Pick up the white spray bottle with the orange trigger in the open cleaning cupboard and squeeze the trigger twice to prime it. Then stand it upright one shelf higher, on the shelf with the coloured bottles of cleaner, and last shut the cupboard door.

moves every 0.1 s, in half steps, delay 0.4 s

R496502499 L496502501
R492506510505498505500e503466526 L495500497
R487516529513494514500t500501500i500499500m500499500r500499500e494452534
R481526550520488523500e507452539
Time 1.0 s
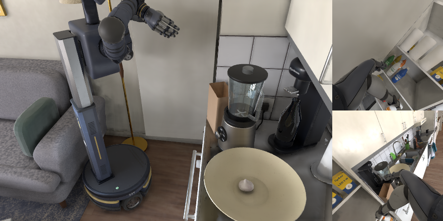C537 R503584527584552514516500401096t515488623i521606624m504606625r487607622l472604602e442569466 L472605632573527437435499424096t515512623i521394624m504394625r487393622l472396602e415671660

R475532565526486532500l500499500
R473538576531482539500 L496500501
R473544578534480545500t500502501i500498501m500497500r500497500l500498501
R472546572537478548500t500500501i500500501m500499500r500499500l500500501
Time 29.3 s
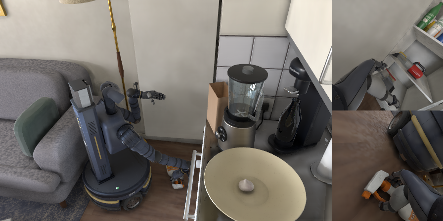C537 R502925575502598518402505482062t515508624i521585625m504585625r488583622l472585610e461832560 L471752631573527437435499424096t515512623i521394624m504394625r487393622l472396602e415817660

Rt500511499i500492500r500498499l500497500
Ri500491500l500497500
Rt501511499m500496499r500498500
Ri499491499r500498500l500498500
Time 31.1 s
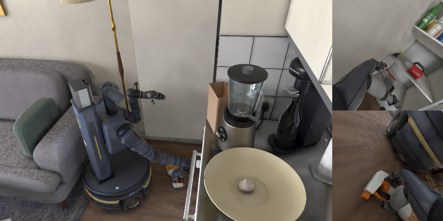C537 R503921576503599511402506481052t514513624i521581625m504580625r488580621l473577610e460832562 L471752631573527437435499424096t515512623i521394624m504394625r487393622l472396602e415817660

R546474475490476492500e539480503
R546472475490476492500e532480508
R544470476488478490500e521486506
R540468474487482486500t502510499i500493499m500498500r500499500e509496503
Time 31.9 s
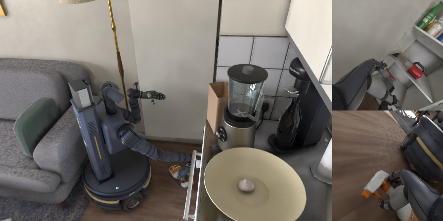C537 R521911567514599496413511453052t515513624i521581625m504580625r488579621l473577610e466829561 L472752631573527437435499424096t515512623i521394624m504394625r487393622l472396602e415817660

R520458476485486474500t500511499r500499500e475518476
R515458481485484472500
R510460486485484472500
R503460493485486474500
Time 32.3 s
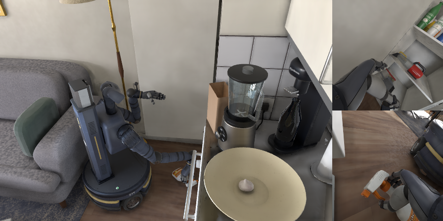C537 R528902560530595489421518442052t516513624i520581625m504580625r488579621l473577610e460834558 L472752631573527437434499424096t515512623i521394624m504394625r487393622l472396602e415817660

R500462498485486474500
R496464501483486473500t501509499i501493500e475512476
R494468501483486473500i501494500e479510473
R494470503481486475500t502508499m500498500e480508479
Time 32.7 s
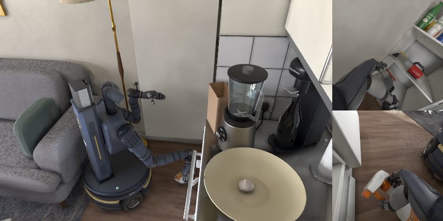C537 R531893557549586483432525431052t515514624i520581625m504580625r488579622l473577610e452838553 L472752631573527437434499424096t515512623i521394624m504394625r487393622l472396602e415817660

R495470505482486477500e489506482
R495472505480486477500t502510499i500492499e494506479
R495476505479488475500t502512499e497504482
R497482505480488477500t503512499
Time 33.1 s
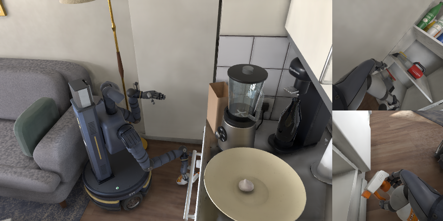C537 R531886557566572479445527421053t514513624i521581625m504580625r488579622l473577610e445841547 L472752631573527437434499424096t515512623i521394624m504394625r487393622l472396602e415817660

R499484504478486478500
R496488503478486478500
R494492503480486477500
R494494503480486477500t504511499m500497499
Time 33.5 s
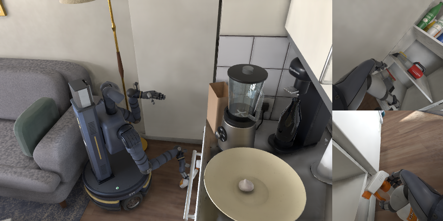C537 R531881558579557476457522412053t513513624i521581625m504580625r487579622l473577610e443842543 L472752631573527437435499424096t515512623i521394624m504394625r487393622l472396602e415817660

R496496501480486477500
R496498499480486477500
R494500499480488477500t506512499
R494500499482488479500
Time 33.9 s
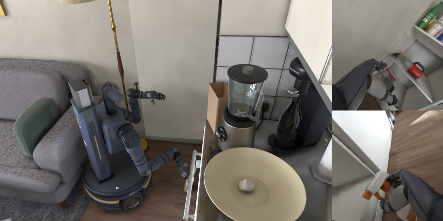C537 R530879559589539477470513406053t513513624i521581625m504580626r487579622l473577610e441843539 L472752631573527437435499424096t515512623i521394624m504394625r487393622l472396602e415817660

R496490499487490484500
R498476498492496491500
R498472500e509498494
hold
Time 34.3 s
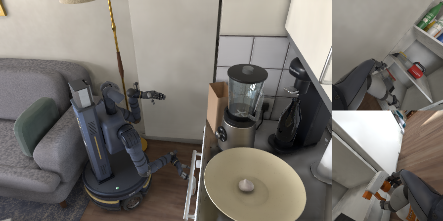C537 R530879559596521481480503402053t514513624i520581625m504580625r488579621l473577610e441843537 L472752631573527437435499424096t515512623i521394624m504394625r487393622l472396602e415817660

R500492498
R498496498
hold
R498498500
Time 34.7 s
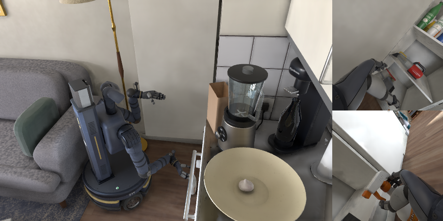C537 R530875559597518483482500402052t515513624i520581625m504580625r488579622l473577610e442843535 L472752631573527437434499424096t515512623i521394624m504394625r487393622l472396602e415817660

hold
R500492500 L496496499
R500486500e503490506 L498490498e494498499
R498480498e503480506 L498484498e491490497
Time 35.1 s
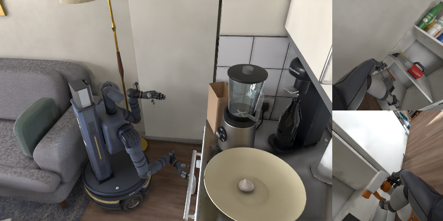C537 R530875559597517482482500402052t515513624i520581625m504580625r488579622l473577610e442843535 L472752631573527437435499424096t515512623i521394624m504394625r487393622l472396602e415817660

R498474500e505474505 L496478499e489484498
R498470500e505470505 L496472501e492478499
R500462500e505464505 L496464501e492470499
R498456498e503458506 L498458498e494464501
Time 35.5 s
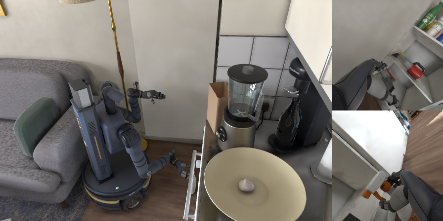C537 R530872559597517482482500402052t515513624i520581625m504580625r488579622l473577610e442841535 L472750631573527437434499424096t515512623i521394624m504394625r487393622l472396602e415815660

R498450498e503456504 L496452499e496458501
R498444500e503456504 L496448499e501454504
R500444500e503456504 L496448499e503454504
R500452500e505458505 L498456498e496462501
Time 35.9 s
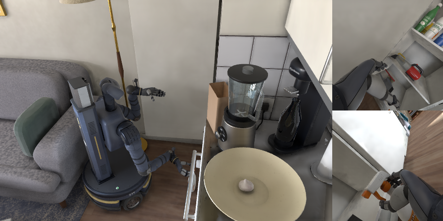C537 R530865559597517483482500402052t515513624i520581625m504580625r488579622l473577610e442834534 L472743631573527437434499424096t515512623i521394624m504394625r487393622l472396602e415808660

R498458500e505458507 L498460498e492468499
R498456500e505458507 L496460499e492468499
R498454500e505458507 L496458499e492466499
R498454500e505456507 L496458501e492464499
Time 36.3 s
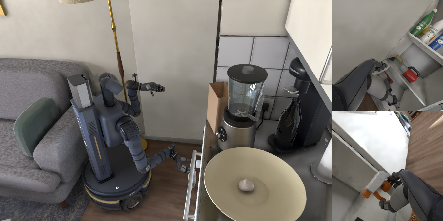C537 R530855559597518483482500402052t515513624i520581625m504580625r488579622l473577610e441825534 L472732631573527437435499424096t515512623i521394624m504394625r487393622l472396602e416797660

R498454500e505456507 L498456500e492464501
R498452500e505456507 L496456499e494462501
R498454498e505456507 L496458499e494464499
R498458498t504511499m500499500r499499500e505456507 L496460499e491468497
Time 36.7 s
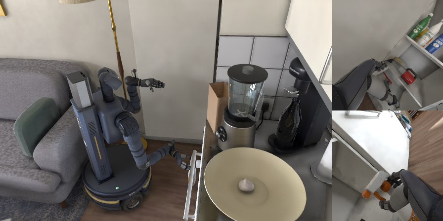C537 R530846559597518482482500402052t515513624i520581625m504580625r488579622l473577610e441816534 L472723631573527437434499424096t515512623i521394624m504394625r487393622l472396602e416788660

R498456500e507456507 L496458499e492464501
R498454500e508456509 L496458499e494464501
R500454500e506456509 L496458499e492466499
R498454498e505456507 L496456499e494464501
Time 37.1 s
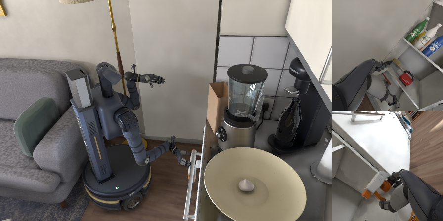C537 R530837559597517482482500402052t515513624i520581625m504580625r487579622l473577610e441807534 L472714631573527437435499424096t515512623i521394624m504394625r487393622l472396602e416779660

R498454500e507456507 L496456499e494462501
R498454500e508456509 L496458499e492464501
R498456500e506456509 L496460499e492466499
R498456500e506458509 L496460499e492468499
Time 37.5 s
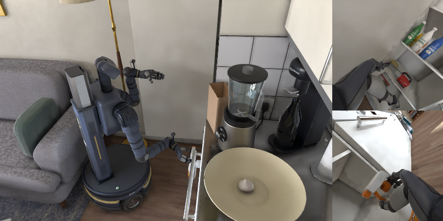C537 R530828559597518483482500402052t515513624i520581625m504580625r487579622l473577610e441798534 L472705631573527437434499424096t515512623i521394624m504394625r487393622l472396602e416770660

R498456498e508458509 L496460499e492468499
R498454498e508456509 L496456499e494464501
R498454498e508456509 L496456499e492464501
R498452500e508456509 L496456499e494462501
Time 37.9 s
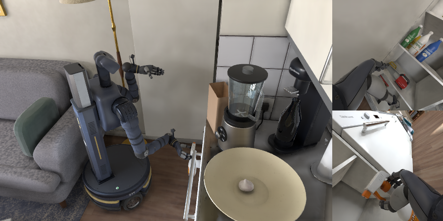C537 R530819559597518483482500402052t515513624i520581625m504580625r487579622l473577610e441789534 L472696631573527437434499424096t515512623i521394624m504394625r487393622l472396602e416761660

R498456500e508456511 L496458499e492466499
R498454500e508456511 L496458499e492464499
R498454500e508456509 L496456499e492464501
R496456501e508456511 L496460499e490466500
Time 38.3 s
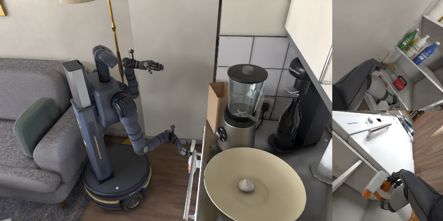C537 R530808559597518482482500402052t515513624i520581625m504580625r487579622l473577610e441780533 L472686631573527437434499424096t515512623i521394624m504394625r487393622l472396602e416752660

R496454499e508456509 L496458499e492464499
R498454498e508456509 L496458499e492464499
R498452498e508456511 L496456499e494462501
R498456500e508456513 L496458499e492466499
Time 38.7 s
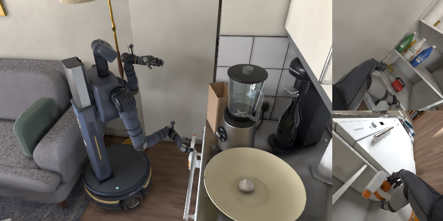C537 R530801559597517483482500402052t515513624i520581625m504580625r487579622l473577610e441771534 L472678631573527437434499424096t515512623i521394624m504394625r487393622l472396602e416743660

R496454501e510456510 L496456499e492464501
R498454500e510456510 L496456499e492464501
R498454498e510456510 L496458499e492466501
R498456498e508456513 L494460499e490468500
